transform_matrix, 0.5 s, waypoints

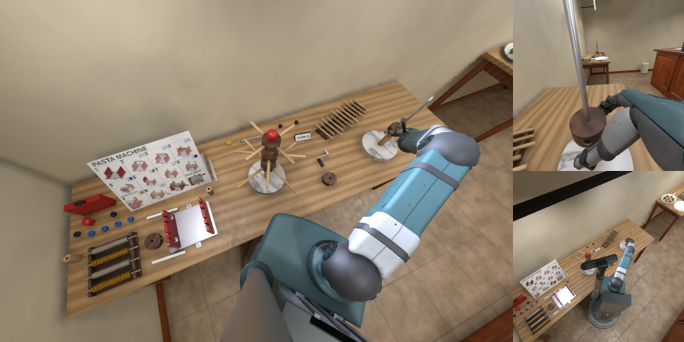R 817 -185 1013, 61 36 -71, 51 -86 0, 84, tips 16 -3 125, 23 96 125, 6 96 125. Base. Camera -5 200 1737, 38 19 -90, 45 -89 0
matrix: 0.612 0.507 0.607 0.817 0.358 -0.862 0.358 -0.185 0.705 -0.002 -0.710 1.013; gripper: 0.084; thumb: 0.016 -0.003 0.125; index: 0.023 0.096 0.125; middle: 0.006 0.096 0.125
base: 0.000 0.000 0.000

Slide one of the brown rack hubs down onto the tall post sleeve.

matrix: 0.619 0.491 0.612 0.807 0.347 -0.871 0.347 -0.200 0.704 -0.002 -0.710 1.028; gripper: 0.083; index: 0.024 0.095 0.126
